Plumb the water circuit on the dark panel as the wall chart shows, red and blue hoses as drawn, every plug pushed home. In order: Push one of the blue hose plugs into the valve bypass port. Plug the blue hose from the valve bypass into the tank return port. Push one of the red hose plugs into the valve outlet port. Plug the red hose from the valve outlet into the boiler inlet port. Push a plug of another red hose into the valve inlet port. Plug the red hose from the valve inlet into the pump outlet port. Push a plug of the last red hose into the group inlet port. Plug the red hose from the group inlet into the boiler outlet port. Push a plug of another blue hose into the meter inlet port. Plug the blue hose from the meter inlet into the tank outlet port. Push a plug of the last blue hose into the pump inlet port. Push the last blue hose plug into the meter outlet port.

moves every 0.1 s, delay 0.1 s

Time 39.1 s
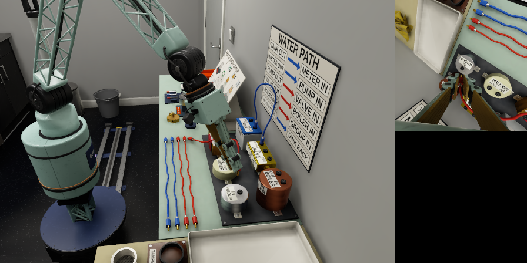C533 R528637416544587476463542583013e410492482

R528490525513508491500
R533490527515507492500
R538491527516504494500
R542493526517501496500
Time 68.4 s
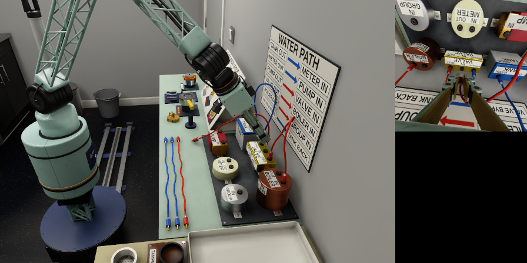C533 R557635449557582506490500599013e421498485

hold
hold
hold
R500501500
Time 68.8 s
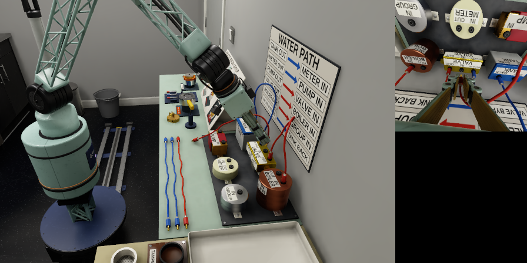C533 R557636449557582506490499600013e421498484

R500503500
R500505500
R500506500501501500500
R500506500
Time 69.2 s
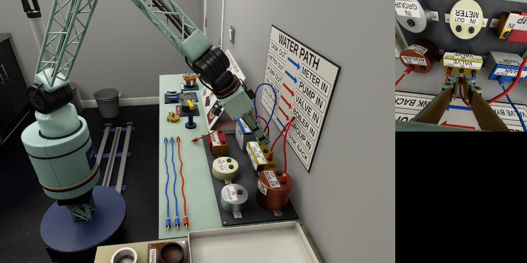C533 R557637450557582506490499600013e422499484

R500506500
R500506500
R500506499500501500500
R500506500
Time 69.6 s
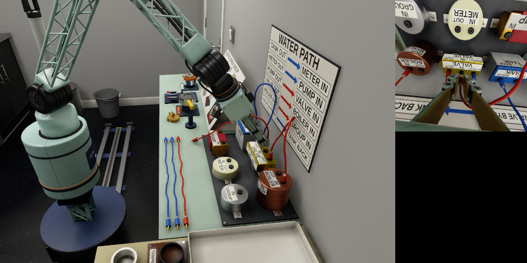C533 R557639450557582507491498600013e423500483

R499506500
R499506500
R500506500
R500506500
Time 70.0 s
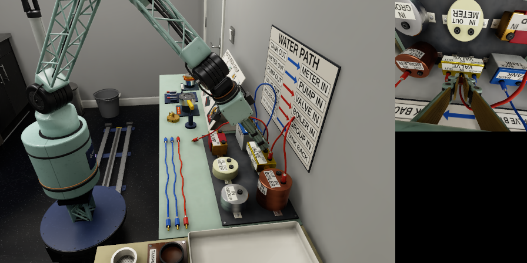C533 R557642449557582506492498600013e424501483

R500507500500500501500
R500508500
R500508500
R500510500
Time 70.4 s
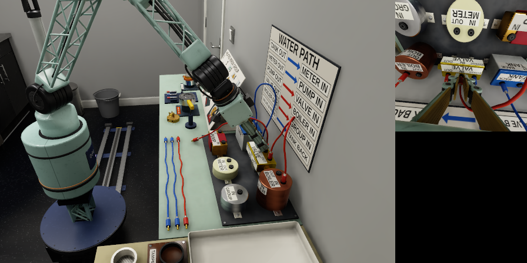C533 R557643449558582506492498600013e425501483

R500511500
R501512500
R500511500
R500513500
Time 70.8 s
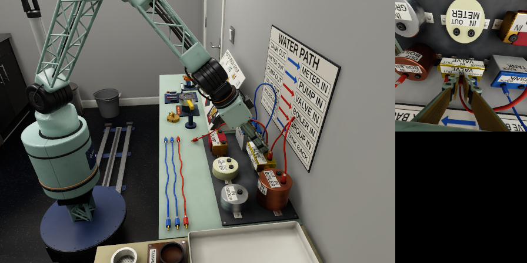C533 R557645449558581506492498600013e425502482

R500515500
R500517500
R501501500500500500500
R501501500501500501500
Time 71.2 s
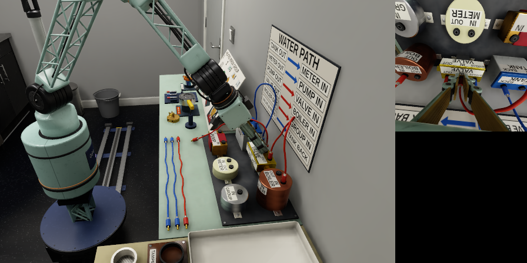C533 R557646449558581506492499600013e426502482

hold
hold
hold
hold
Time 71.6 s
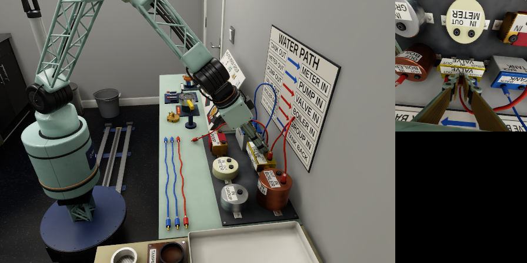C533 R557646449558581507492498600013e426502482

R500501500500500500500
R500501500
hold
hold
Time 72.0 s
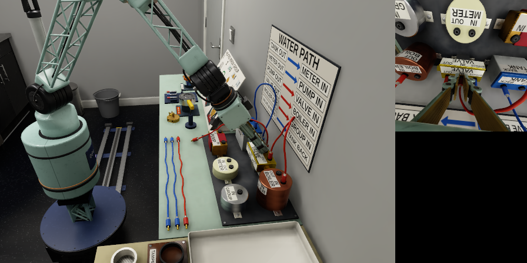C533 R557646449560579506492499600013e425502482

hold
hold
R501501500500500502511
R501501501500500502500
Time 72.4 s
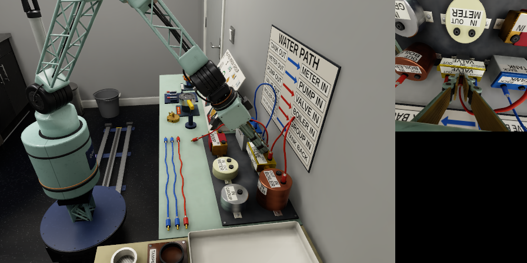C533 R557646449559580506492498600013e425502482

R500502501500501501500
hold
hold
hold
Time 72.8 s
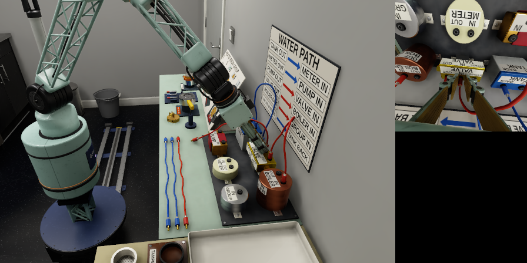C533 R557646450557582506492498600023e426502483

hold
hold
R500501500
R498498500
R494493499
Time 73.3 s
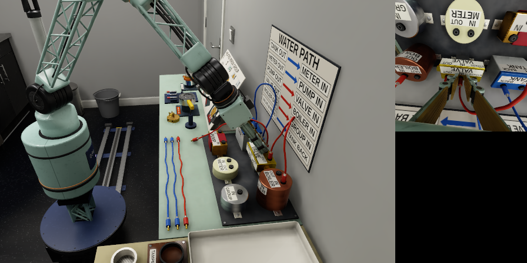C533 R557646450557582506492498600023e426502483

R490486499
R484483500502500501500
R476484501504502503500
R468487503506504506500
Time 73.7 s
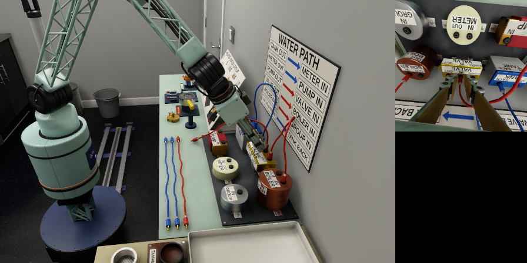C533 R553641449557582506493497600024e421498483

R459491509508505508500
R454497513510506511500
R451501517511507514500
R451503522510508516500
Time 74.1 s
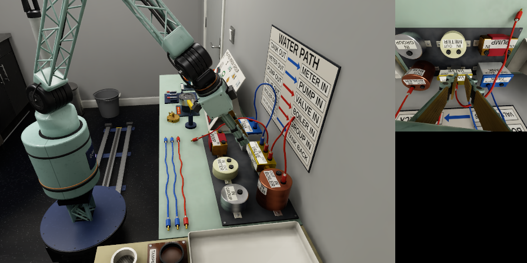C533 R537637453550586511501486599024e411492485

R453505526509507517500
R455505529509506519500
R458507530508505520500
R462508532506504520500
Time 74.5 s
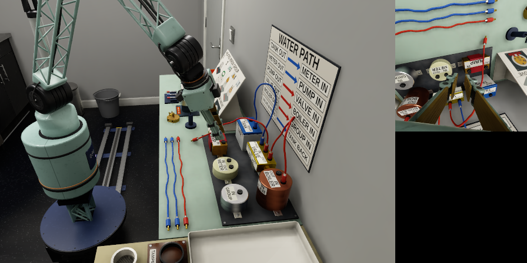C533 R517638463532593518517475595024e405488489

R466508535504504521500
R470509537503503522500
R476510537502502522500
R482512536500501521500
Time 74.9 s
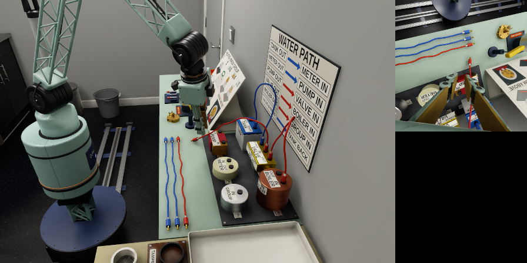C533 R502642477508597523530476592024e408488494

R489516534498501521500
R496519529496501520500
R501521521495501518500
R503519514496501514500
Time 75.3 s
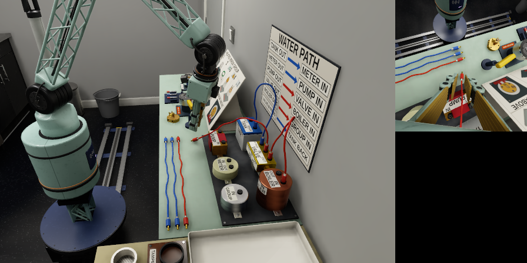C533 R497648491481596519538489592024e422495500

R502515506497501510500
R501510502499501506500
R500505501500500502500
R499501500
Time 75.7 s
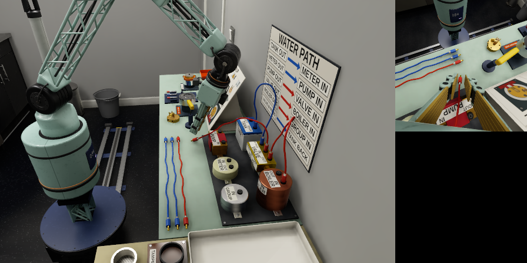C533 R498654494466593515540500592024e434504502

hold
hold
R500506499
R499512499
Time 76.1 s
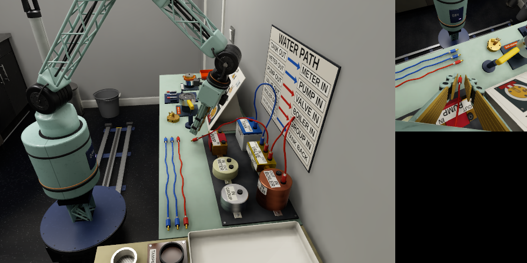C533 R497654494466593515540500592024e434504502

R499516499
R500515500
R501514500
R500512500
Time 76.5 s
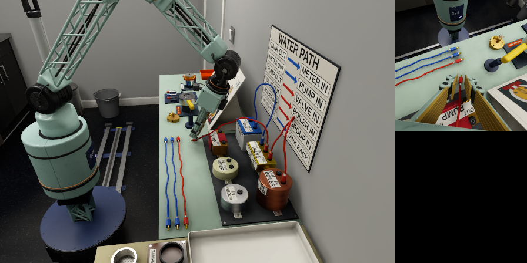C533 R497660494466593515540500592024e437506501

R500509500
R500506500
R500503500
hold
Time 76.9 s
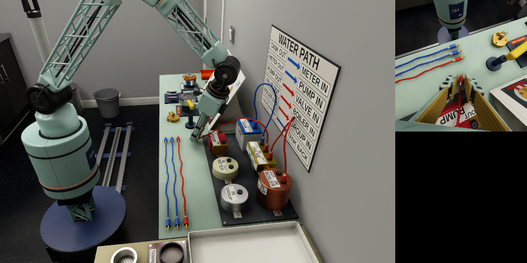C533 R497664494466593515540500592024e439508501

hold
R500500500500501500476
hold
R500500500500500500500
hold
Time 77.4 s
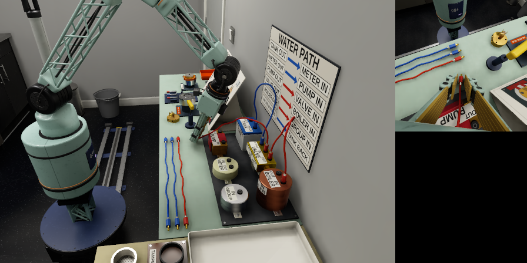C533 R497665494466593515541500591023e439508501

hold
hold
R500498500
R500495500
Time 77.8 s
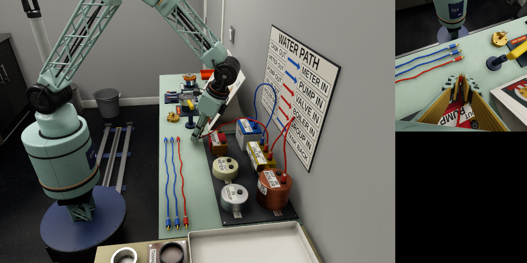C533 R497665494466593515540500592013e439508501

R500490500500500499500
R500486500501500498500
R500483500503499496500
R501483500505499493500
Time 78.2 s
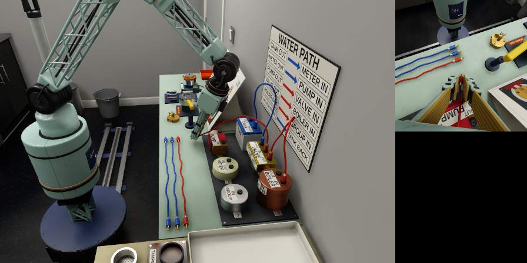C533 R497661494468593515540499592013e436505501

R502484501507499490500
R504487501508498486500
R505488500507498484500
R505487500506498482500
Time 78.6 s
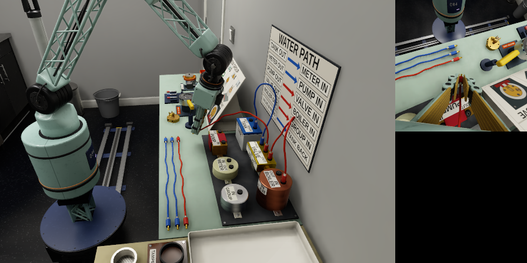C533 R498654495480595523537486592013e427498499

R506487500505497482500
R507487500504497482500
R509487500502497482500
R510487500500496481500
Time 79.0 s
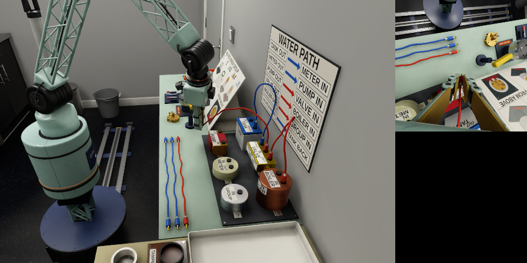C533 R501649495504595529527471592013e413490498

R511487500499496481500
R512487499497495482500
R513487499495495483500
R514488499494495484500
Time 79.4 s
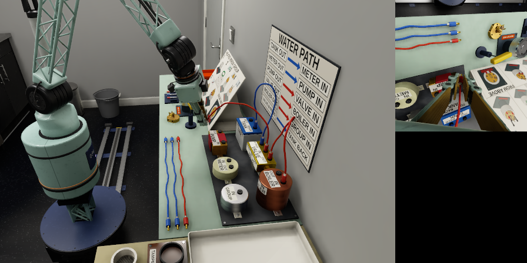C533 R505644494527592529512467594013e402484499

R514489499493494484500
R516489499492494485500
R517491499491494487500
R516495499490494489500
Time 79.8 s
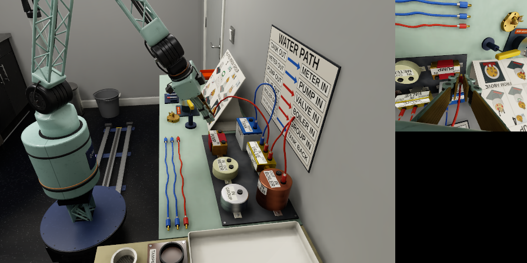C533 R512639494545586523497475597013e396481502

R515499499490493491500
R512504500491493492500
R508509500492494494500
R504511499493495496500
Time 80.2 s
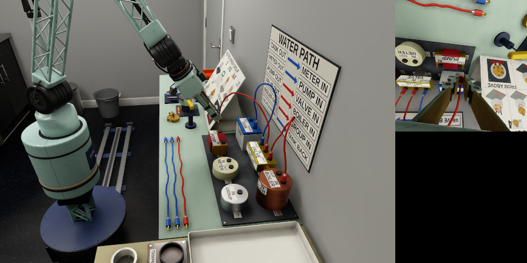C533 R518638493554582516485490598013e397481504

R501510499495496498500
R500509500497497499500
R499505500498498499500
R500502500
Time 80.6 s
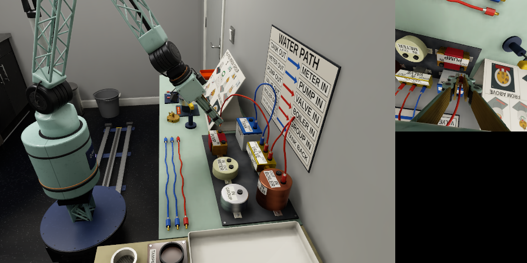C533 R519643493557581513479499598013e400482504

hold
hold
R500500500
R500502500
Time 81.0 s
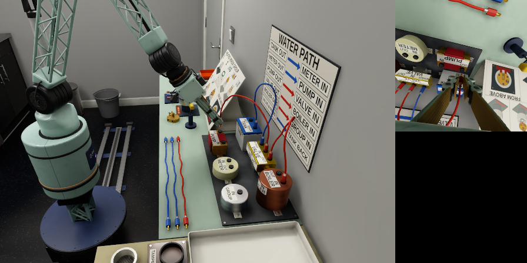C533 R519643493557581513478500597013e400482504

R500505500
R500506500
R500505501
R500505501500500499500
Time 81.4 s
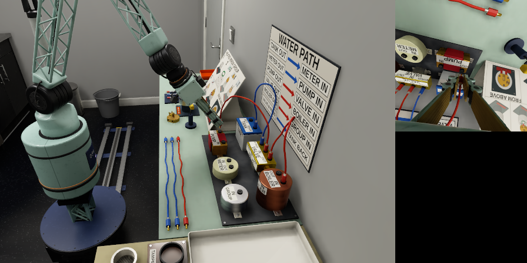C533 R519645493557581513478500597013e401483503

R500506500
R500506500
R500506500
R500506500
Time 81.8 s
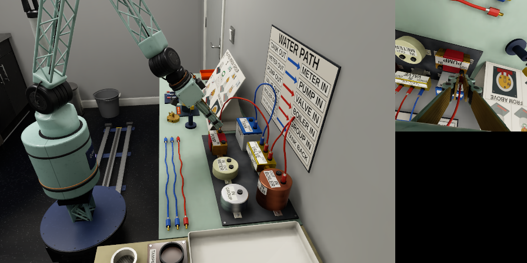C533 R519647493558580513478500597013e403484503

R499506500
R500506500
R500506500
R500507500
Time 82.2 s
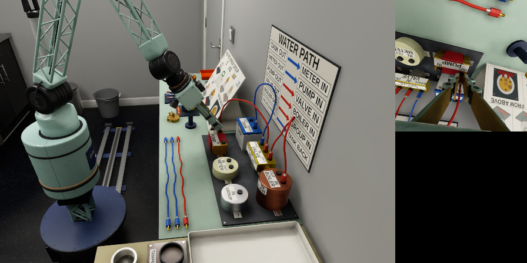C533 R519650493558580513478500597013e405485502

R500507500
R500507500
R500509500
R500511500
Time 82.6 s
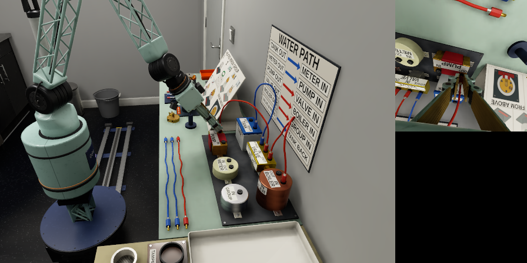C533 R519651493559580513478500597013e406486502

R500512500
R500512500
R500513500
R500516500
